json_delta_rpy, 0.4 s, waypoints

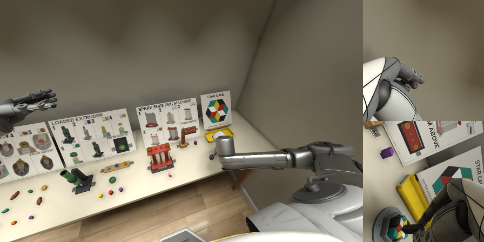R 488 -404 122, -1 -57 -82, 100 0 0, 1, tips 17 39 134, 17 64 135, 7 48 68, -11 46 60. L 598 288 516, 44 -90 -1, -89 -44 12, 104, tips 9 10 133, 25 -112 135, 7 -113 135, -11 -113 131. Base. Camera 133 -25 729, 71 -23 -67, -30 -95 0

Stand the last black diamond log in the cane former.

{"right": {"position": {"x": 8.6, "y": -53.2, "z": -23.3}, "rotation": {"roll": -0.3, "pitch": 0.0, "yaw": -11.5}, "grip": 0.00, "thumb": {"thumb_x": 0.8, "thumb_y": 11.0, "thumb_z": -3.5}, "index": {"index_x": 1.8, "index_y": -11.8, "index_z": -3.9}, "middle": {"middle_x": 0.0, "middle_y": 0.0, "middle_z": -0.1}, "ring": {"ring_x": 0.0, "ring_y": -0.8, "ring_z": 0.5}}, "left": {"position": {"x": 0.4, "y": 0.6, "z": -0.1}}, "base": {"forward": -0.4, "left": 0.1, "turn_left": 0.0}}
